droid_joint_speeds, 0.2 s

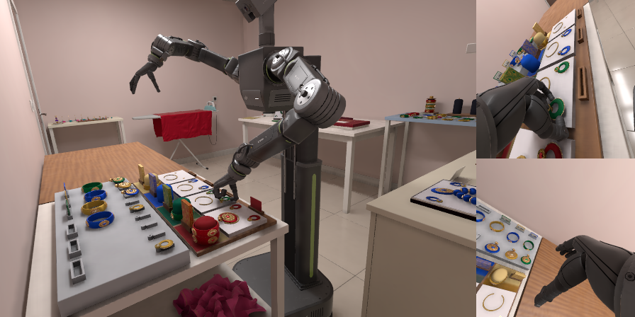R joints 127 47 -113 112 81 -69 67, 531 -165 375, 0 0 -100, 100 0 0, 81, tips 13 -10 103, 18 89 104, 3 90 105, -11 90 102, -24 88 86. L joints 39 70 -96 124 4 -31 55, 319 197 -16, 1 0 -100, -75 66 -1, 20, tips 14 -16 90, 14 -61 92, 6 -37 58, -8 -35 52, -18 -34 47. Torso joints 812. Base. Camera 554 1036 378, -31 -91 -27, -94 34 -5

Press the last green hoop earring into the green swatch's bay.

[0.00, 0.00, 0.00, 0.00, 0.00, 0.00, 0.00, 0.00, 0.000, 0.000, 0.000, 0.000, 0.000, 0.000, 0.000, 0.000, 0.000, 0.000, 0.000, 0.000, 0.000, 0.000, 0.000, 0.00, 0.00, 0.00, 0.00, 0.00, 0.00, 0.00, 0.78, 0.000, 0.000, 0.000, -0.001, -0.006, 0.005, 0.000, 0.000, 0.000, 0.000, 0.000, 0.000, 0.000, 0.000, 0.000, 0.000, 0.000, 0.000, 0.00]
